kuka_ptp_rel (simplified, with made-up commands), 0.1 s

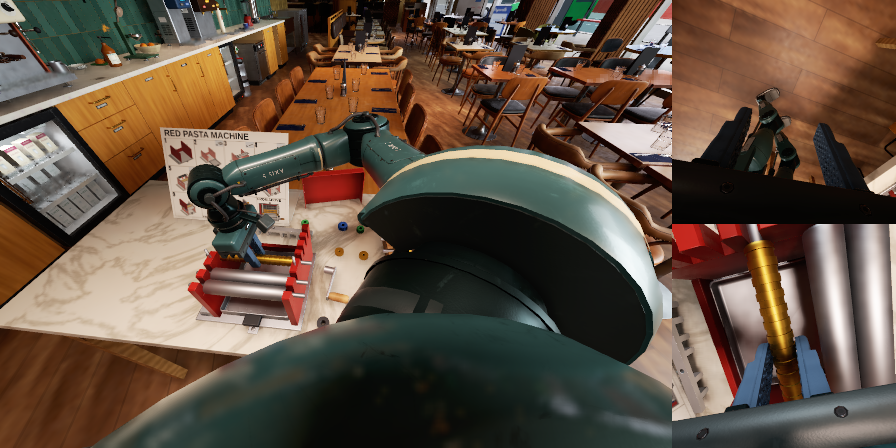R joints 77 48 -88 107 -97 93 30, 410 -216 129, -12 -8 -99, -49 87 -1, 23. L joints 103 105 -89 130 -83 103 -99, 262 422 261, 0 -1 -100, 82 -58 0, 61. Torso joints 490. Base. Head -55 46. Camera 76 -66 569, 40 -57 -72, -82 -57 0

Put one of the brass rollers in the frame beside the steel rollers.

R: PTP_REL {A1 -0.16, A2 -0.08, A3 -0.10, A4 -0.10, A5 -0.16, A6 -0.17, A7 0.01}
R: GRIP(0.2)
L: PTP_REL {A1 -0.01, A2 -0.05, A3 -0.02, A4 -0.05, A5 -0.01, A6 -0.01, A7 -0.01}
